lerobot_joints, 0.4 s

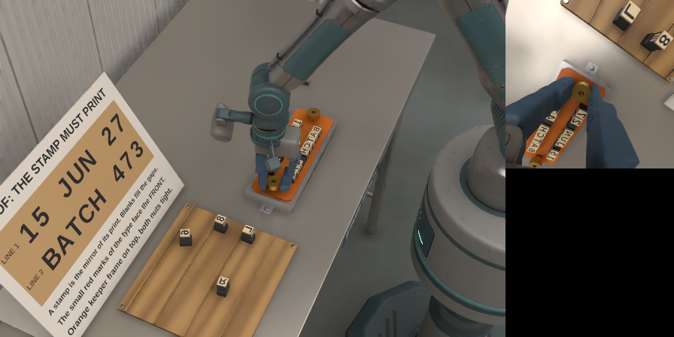R joints -1 29 118 1 33 95, 502 14 51, 0 1 -100, 100 -8 0, 27. Torso joints 180. Base. Camera 446 913 1129, 6 -65 -76, -100 -10 0
{"j1.pos": -1.4, "j2.pos": 28.8, "j3.pos": 118.0, "j4.pos": 1.0, "j5.pos": 32.9, "j6.pos": 95.1, "grip.pos": 30, "t1.pos": 180.2, "forward.pos": 0.0, "left.pos": 0.0, "turn_left.pos": 0.0}

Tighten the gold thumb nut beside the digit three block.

{"j1.pos": -0.3, "j2.pos": 28.3, "j3.pos": 119.1, "j4.pos": 0.6, "j5.pos": 32.4, "j6.pos": 146.6, "grip.pos": 17, "t1.pos": 180.2, "forward.pos": 0.2, "left.pos": 0.1, "turn_left.pos": 0.0}
